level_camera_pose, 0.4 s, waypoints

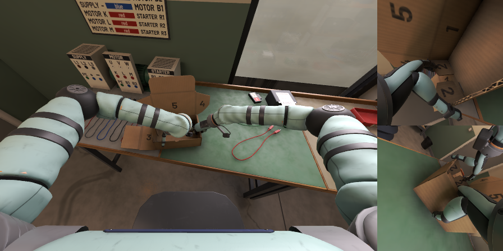R 50 561 366, -9 97 23, -99 -6 -12, 6, tips 11 29 104, 17 47 104, 3 48 104. L -143 514 322, -48 85 -21, 39 -1 -92, 81, tips 14 21 97, 18 -100 98, 3 -101 99. Base. Head 0 50. Camera 1431, 0 80 59, 100 0 0
R512640341491597523401494488006t500500500i500500500m500500500 L464629330452585479539499408081t500500500i500500500m500500500 B500500500 E500500

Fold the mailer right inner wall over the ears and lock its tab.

R512641342491597523401494488000t502508498i500497499m500501500 L464629331452585478539498408081t502499501i490505501m511506500
